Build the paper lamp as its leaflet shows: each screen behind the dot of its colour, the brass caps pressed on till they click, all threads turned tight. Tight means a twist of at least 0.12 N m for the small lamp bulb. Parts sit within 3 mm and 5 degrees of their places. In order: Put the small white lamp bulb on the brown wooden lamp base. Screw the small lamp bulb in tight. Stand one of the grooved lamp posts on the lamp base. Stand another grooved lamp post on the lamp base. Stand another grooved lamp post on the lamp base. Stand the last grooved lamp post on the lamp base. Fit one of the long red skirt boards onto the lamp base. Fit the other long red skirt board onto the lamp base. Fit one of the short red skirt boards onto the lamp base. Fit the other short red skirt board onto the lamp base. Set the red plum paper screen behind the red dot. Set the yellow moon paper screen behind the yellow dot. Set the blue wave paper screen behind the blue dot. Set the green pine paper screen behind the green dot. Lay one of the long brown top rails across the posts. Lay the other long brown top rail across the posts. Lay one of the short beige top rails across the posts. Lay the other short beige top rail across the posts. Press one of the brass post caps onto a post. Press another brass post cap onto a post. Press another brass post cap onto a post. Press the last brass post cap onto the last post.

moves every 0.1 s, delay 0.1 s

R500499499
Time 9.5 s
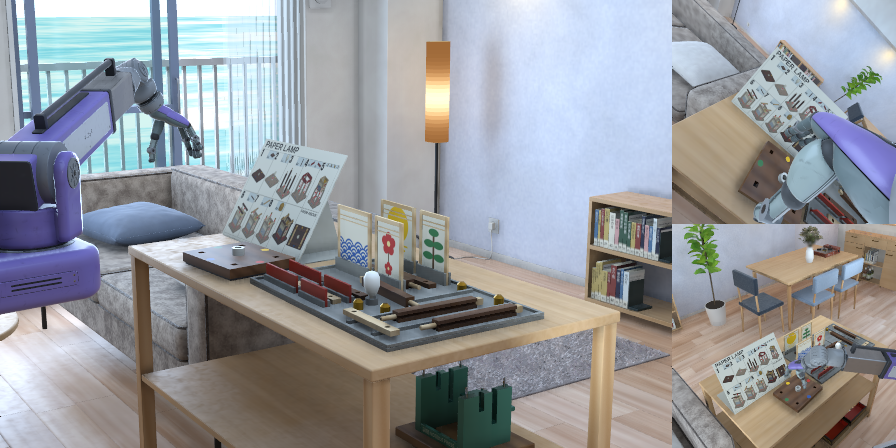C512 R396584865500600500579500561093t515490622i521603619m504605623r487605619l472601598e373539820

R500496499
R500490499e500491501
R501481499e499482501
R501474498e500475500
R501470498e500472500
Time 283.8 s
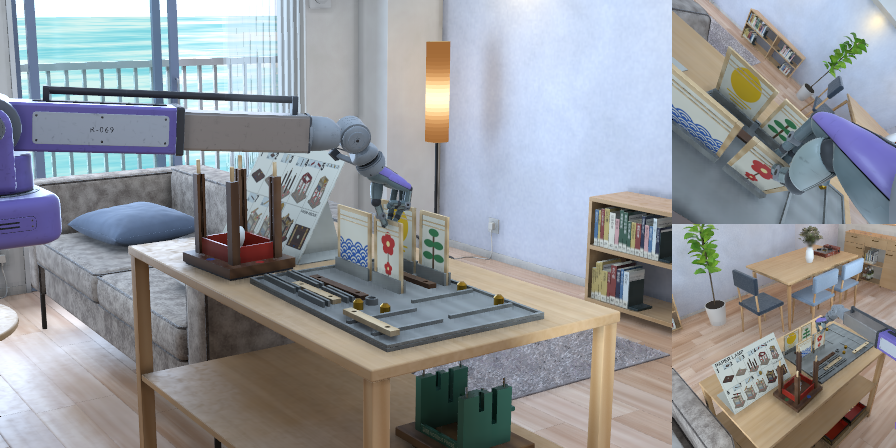C512 R526611795500600500582500557004t515537622i524556622m506555623r491532578l482532570e481559768

Rt501509496i499498499m500497497r500499496l501500498
Rt501513494i499496499m499495496l502499496
Rt501512495r500499496
Ri499494498m499494497r500499496l502499496
Rr500499496l501499496
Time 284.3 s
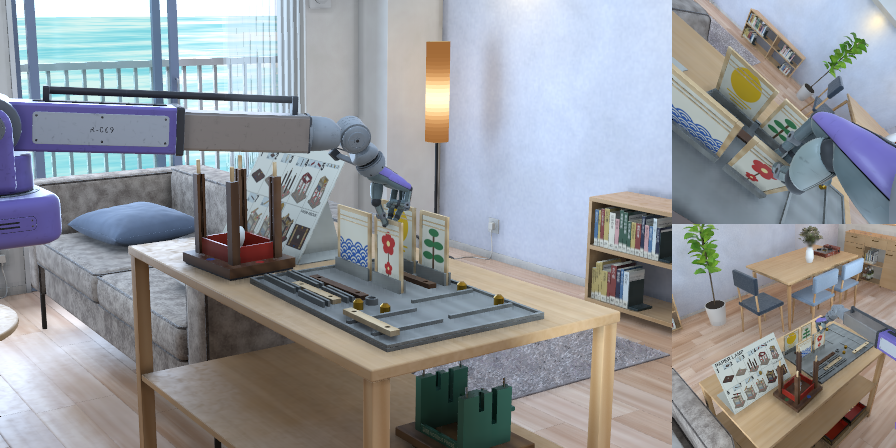C512 R526611795500600500582500557002t515539621i524556622m506555623r492531575l483531567e481559768

Rr500499496l501499496
Rr500499496l501499496
Rr500499496l501500497
R499492500t501510497i499495499m500495498r500499496
R499481500t501509497i499496499r500499496l500501498
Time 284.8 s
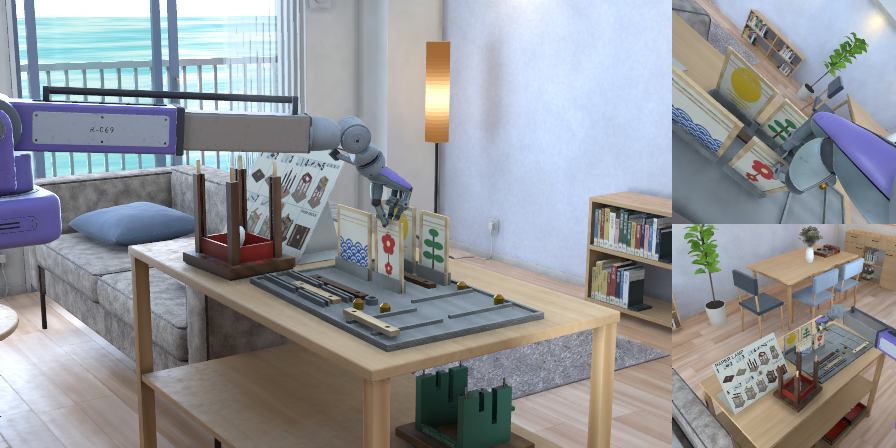C512 R526611795500600500582500557002t515538622i524556621m506555623r492529569l484530560e481559768

R499470499t501508497m500496498r500500496
R499463499r500500496l500501498
R499457499t501507497
R500452500i499497499r500500497
R499447500m500497499l501500501
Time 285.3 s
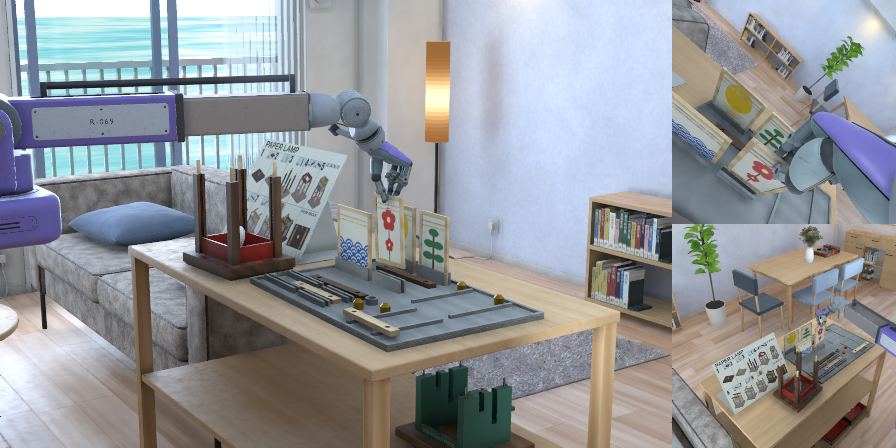C512 R526595795500600500582500557002t515538622i523555621m506555622r492529565l483531557e481547768

R498443500500501500500r500501499
R494444501500503500500
R490446504500506501500l500500502
R483454508499509501500
R477463512499513502500r499500499
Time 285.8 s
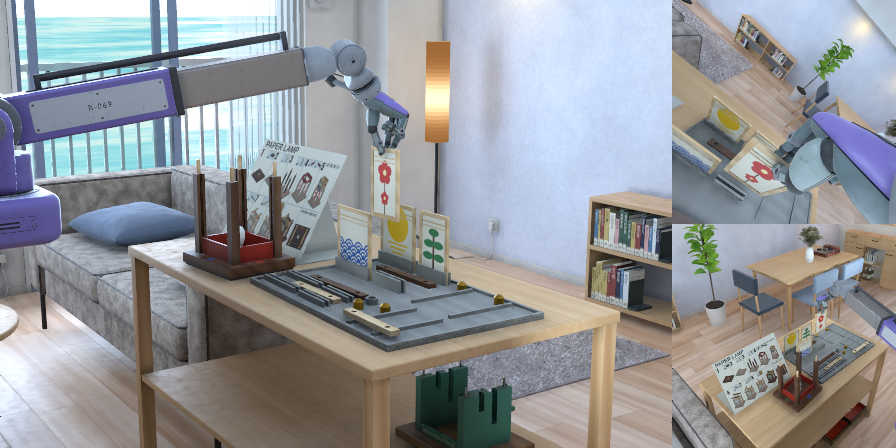C512 R523569796499600500585501553002t515538622i523555621m506555623r492529565l483531557e479525770

R470472514499517502500
R467479516499519502500
R465484517498520502500
R465486518498520503500
R465487518499521503500
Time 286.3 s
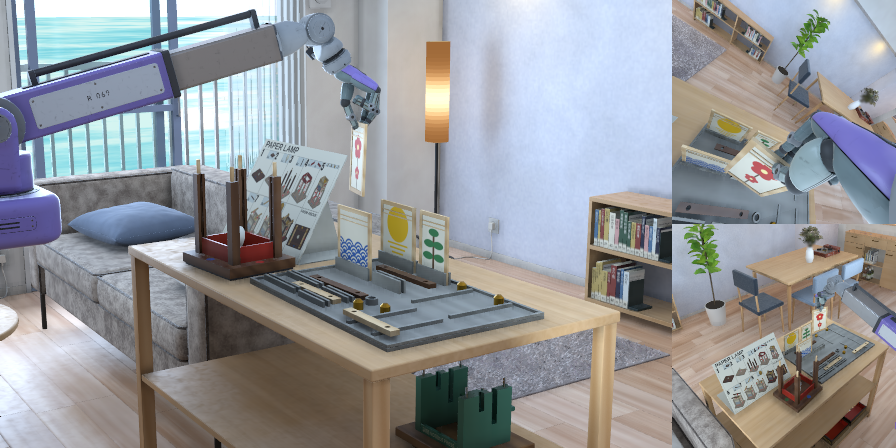C512 R508558804496600498597504525002t515538622i523555621m506555623r492529565l483531558e464513782

R464487518499521503500
R464487518499521503500
R464487517499520503500
R465488517500520504500
R465488517500520504500
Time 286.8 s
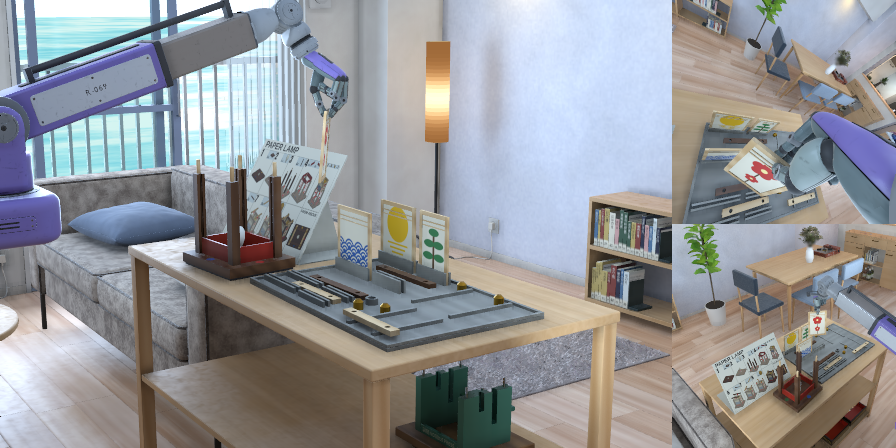C512 R491552813491600500599509490002t515538622i523555621m506555623r492529565l483531558e449507797

R465488517500521504500
R464487518500521504500
R464487518500521503500
R465487518501520503500
R465488516501520504500
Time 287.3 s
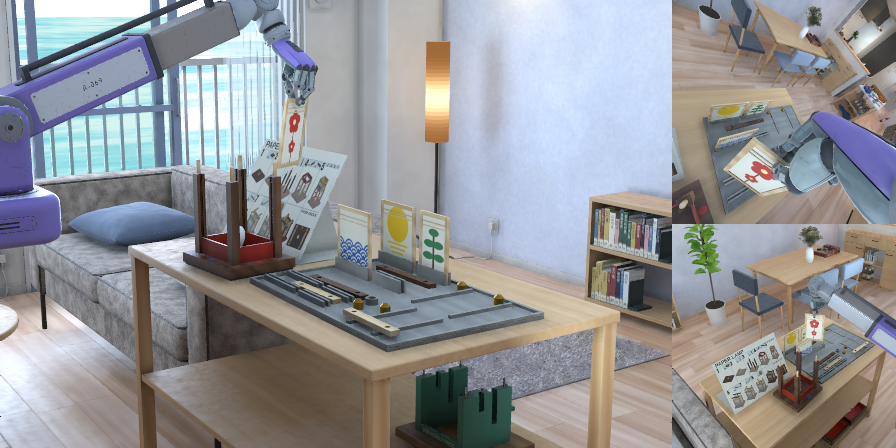C512 R473546822488599505589513456002t515538622i523555621m506555623r492529565l483531558e437501811

R465488516501520504500
R467490516501519504500
R470493514501517503500
R476499511501514503500
R482505508501510502500
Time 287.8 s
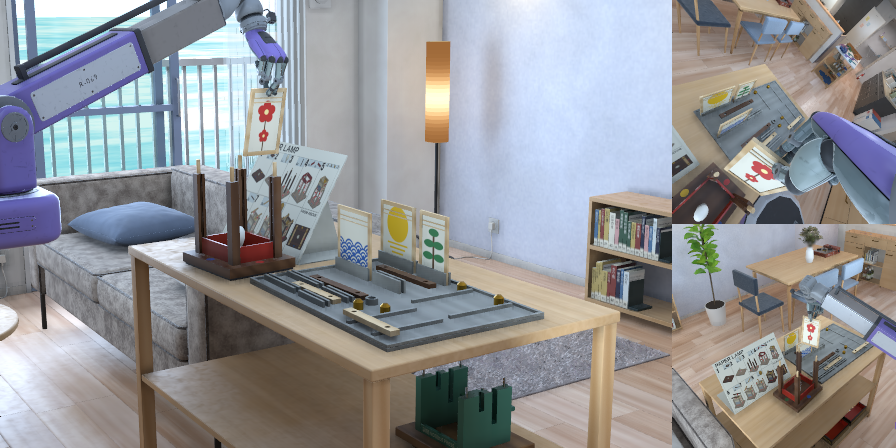C512 R457541830486598511570518431002t515538622i523555621m506555623r492529565l483531558e427496822

R489508505501506502500
R495505501500503501500
hold
hold
hold
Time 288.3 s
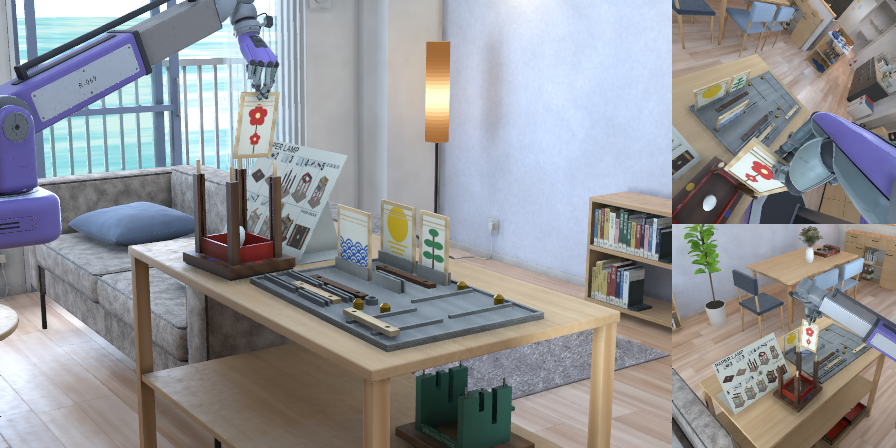C512 R454544832485598513564519425002t515538622i523555621m506555623r492529565l483531558e425498826

hold
hold
R500499498
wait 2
R500499498
Rt500507498i500498499m500496498
hold
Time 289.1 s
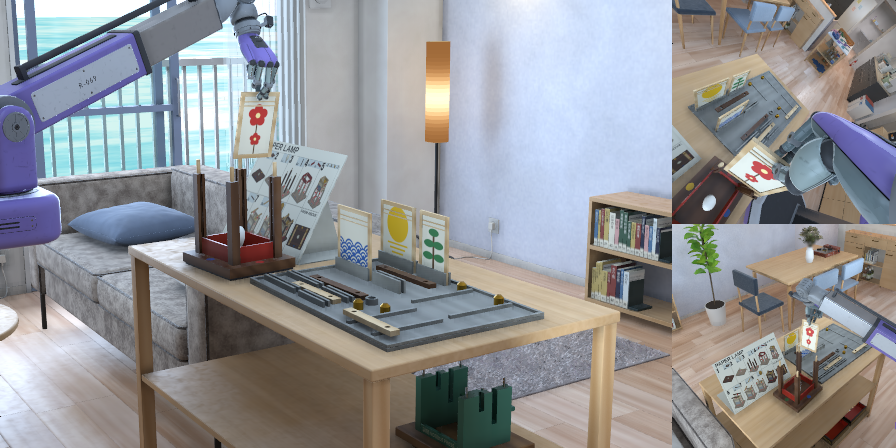C512 R454544832485598513564519425002t515538622i523555621m506555623r492529565l483531558e425498826

hold
hold
hold
hold
R500505497501502500500
R500511496502503500500
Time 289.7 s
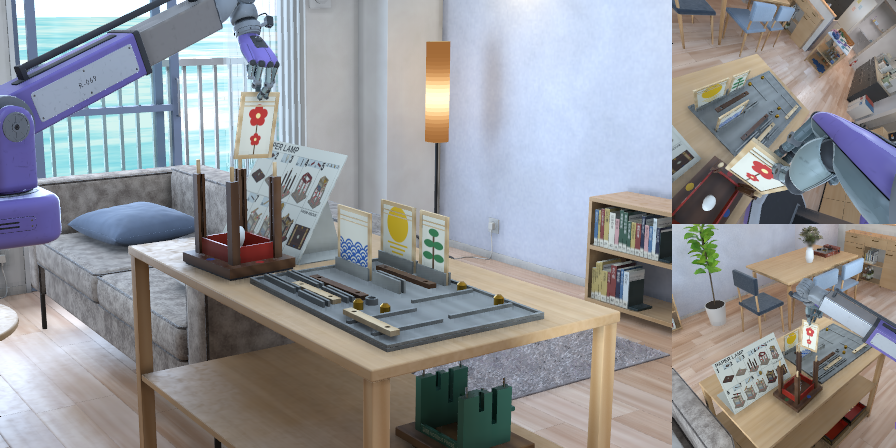C512 R454544832485598513564519425002t515538622i523555621m507555623r492529565l483531558e425498826

R500519496502503500500
R500522497
R500521498
R500516499
R500509499
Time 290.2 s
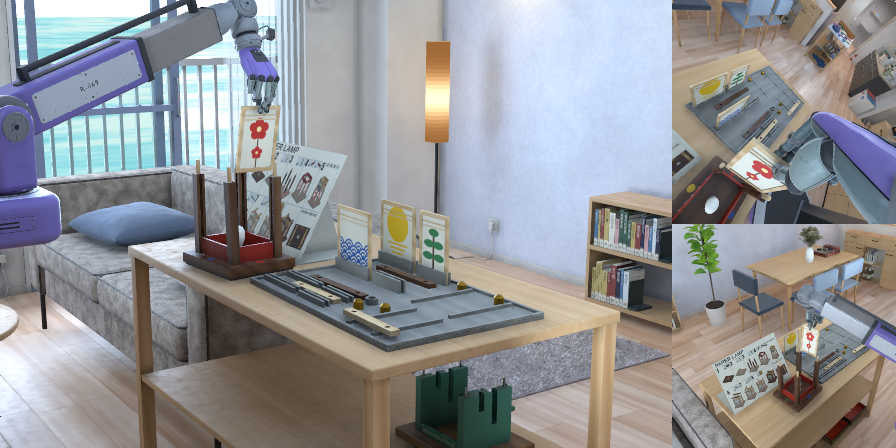C512 R454552831486598515561521424002t515538622i523555621m507555623r492529565l483531558e425505824

hold
hold
R499499498
hold
Rt502507497
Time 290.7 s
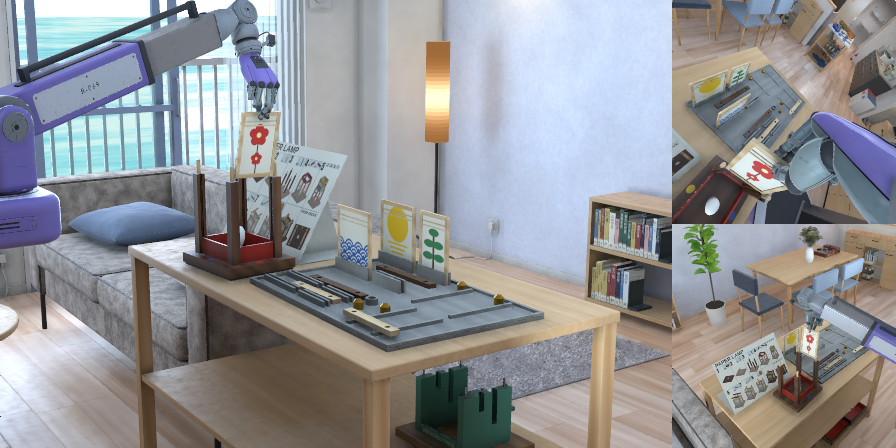C512 R454555831486598515561521424002t515538622i523555621m507555623r492529565l483531558e425507824

hold
hold
hold
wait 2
R500499500
R499500501
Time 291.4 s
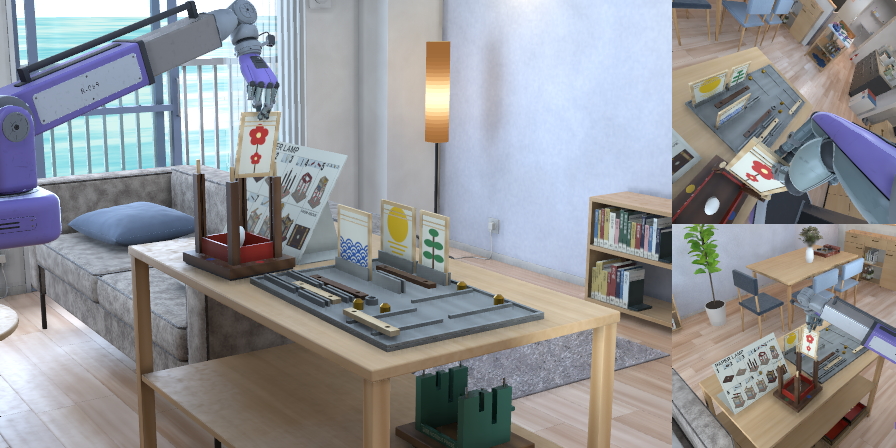C512 R454555831486598515561521424002t516538622i523555621m507555623r492529565l483531558e425507824

hold
hold
hold
R500500498
hold
R500500498
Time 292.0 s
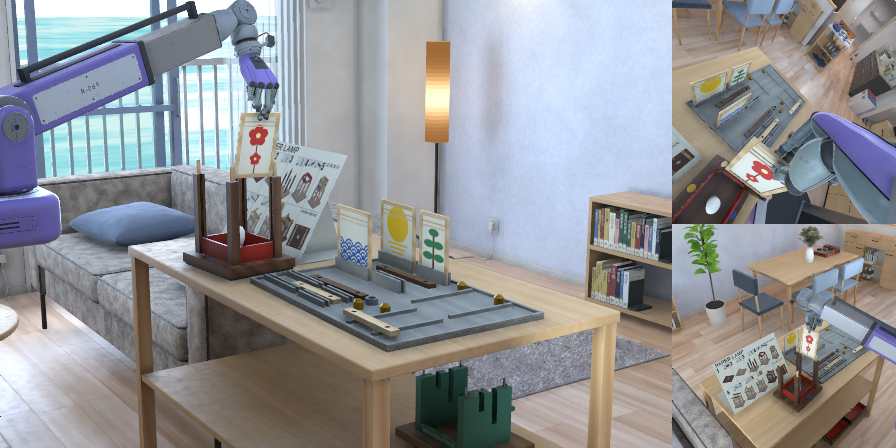C512 R454556832486598515561521424002t516538622i523555621m507555623r492529565l483531558e425508825

hold
R501500497
hold
hold
R499500498
hold
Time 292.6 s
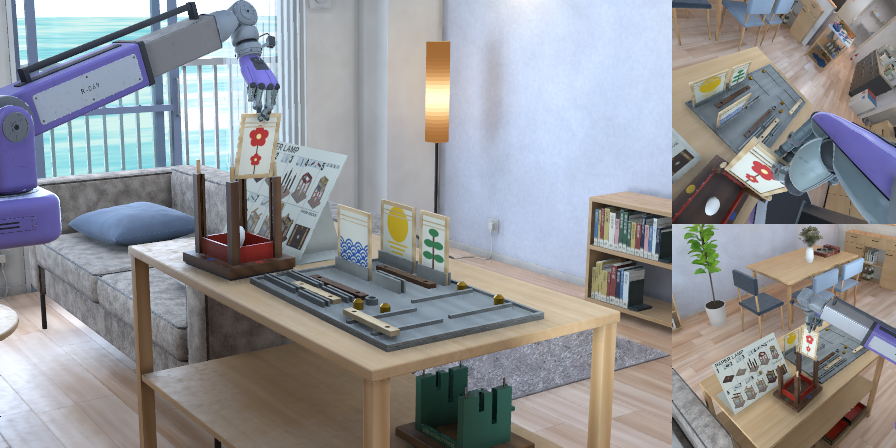C512 R454556831486598515561521424002t516538622i523555621m507555623r492529565l483531558e425508824

R500500499
hold
hold
hold
hold
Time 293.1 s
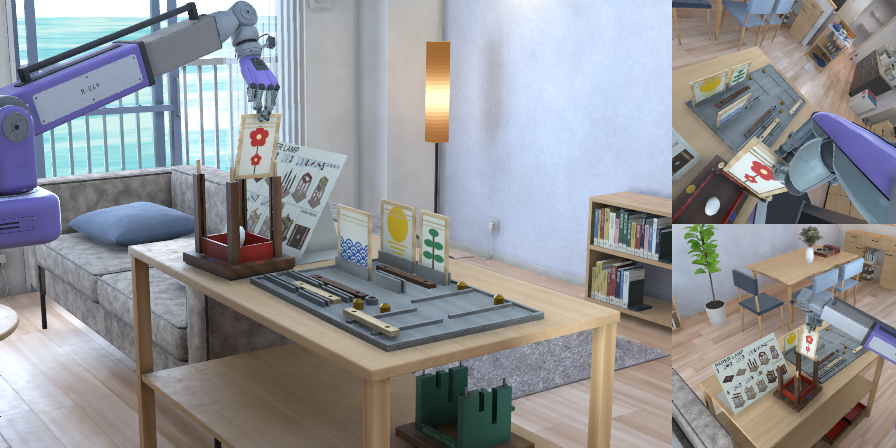C512 R454556831486598515561521424002t516538622i523555621m507555623r492529565l483531558e425508824

hold
hold
R499497499
R498495500
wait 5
Rt500507498m499497499
hold
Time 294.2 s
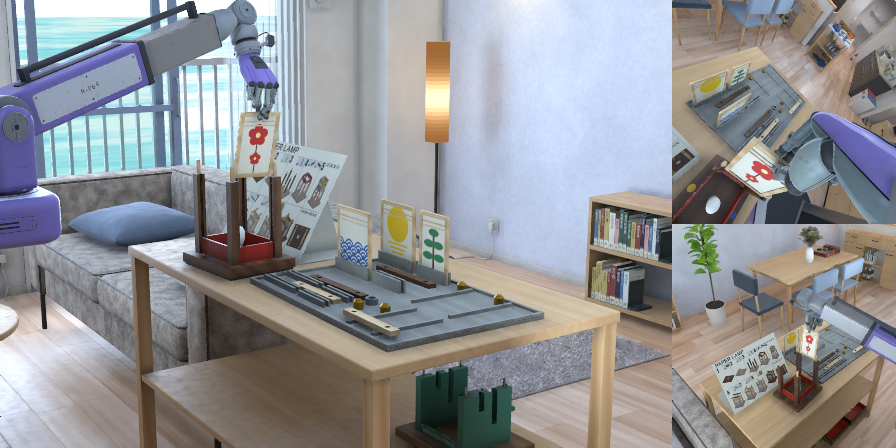C512 R453555832486598515561521424002t516538622i523555621m507555623r492529565l483531558e425507825

hold
R501499497500499499500
R501498497500498498500
hold
hold
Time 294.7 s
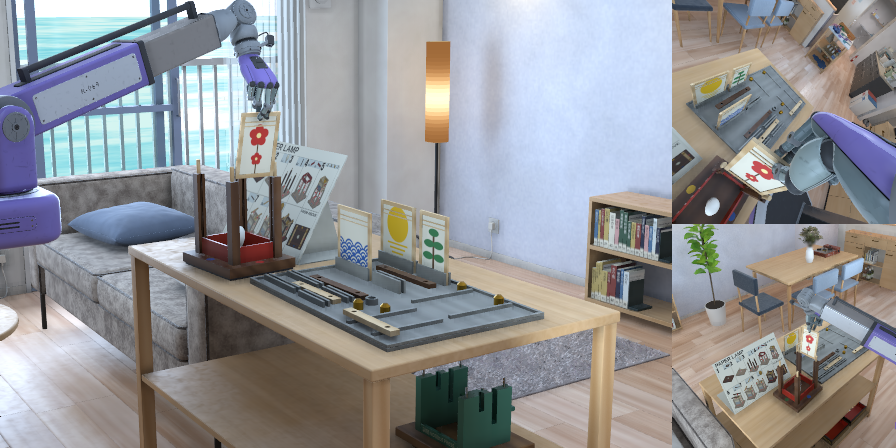C512 R454555831487598515562520424002t515538622i523555621m506555623r492529565l483531558e424508824

R500499498
hold
hold
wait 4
R500499499500501501500
R500499499499502501500
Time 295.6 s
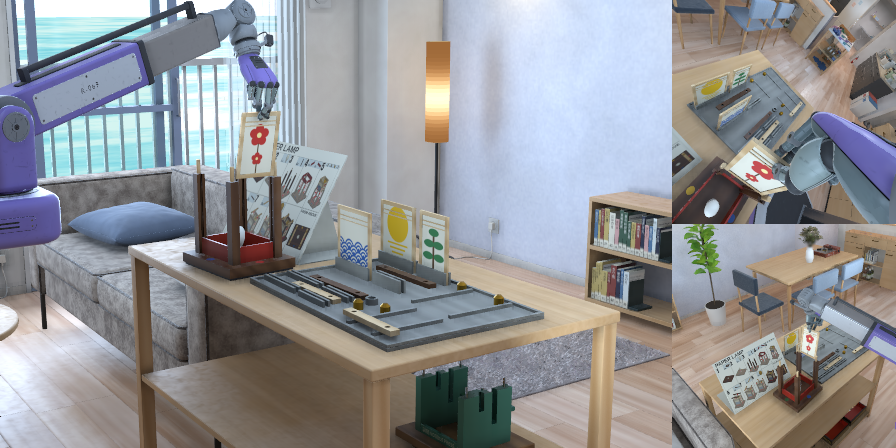C512 R454555831487598515563520425002t515538622i523555621m506555623r492529565l483531558e424507824

hold
hold
hold
hold
hold
hold
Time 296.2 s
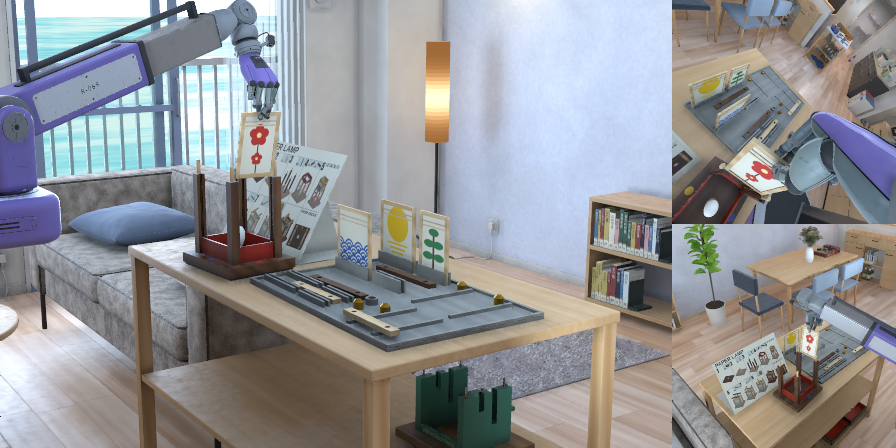C512 R454555831487598514561519423002t515538622i523555621m506555623r492529565l483531558e425507825

R499499499
R498500500
hold
R499500499
hold
R500501498
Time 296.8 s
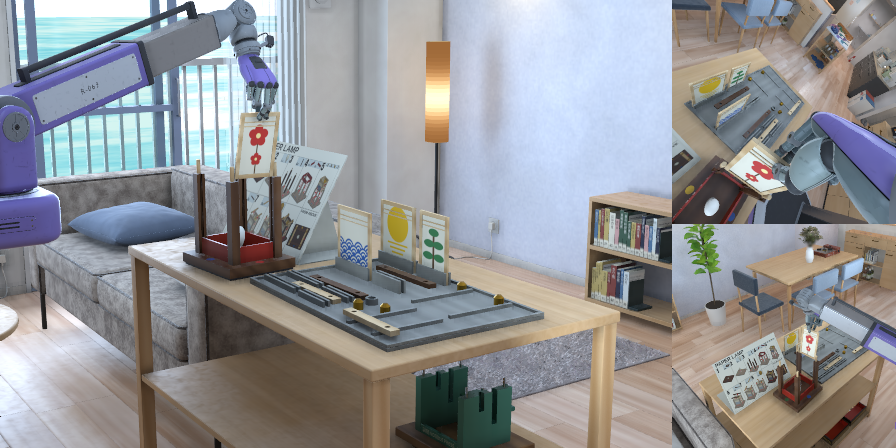C512 R453555832487598514561519424002t515538622i523555621m506555623r492529565l483531558e424508825

hold
hold
R500499498
R501499497
hold
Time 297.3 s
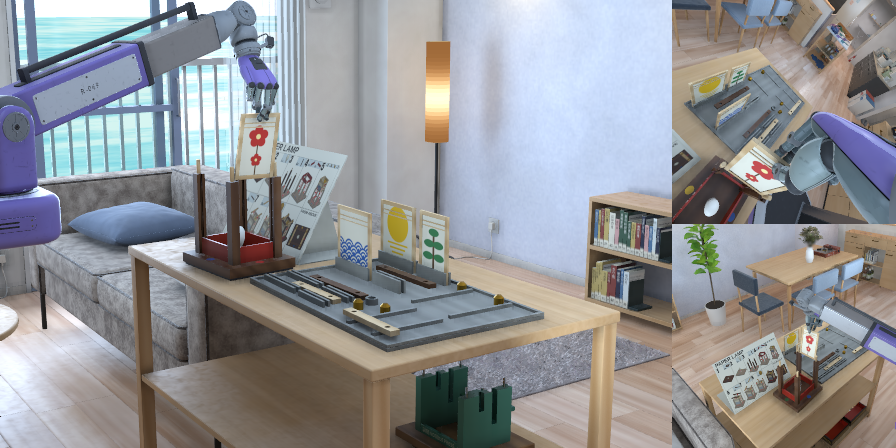C512 R454556831487598514561519424002t515538622i523555621m506555623r492529565l483531558e424508825

R500500497
hold
R499500499
hold
hold
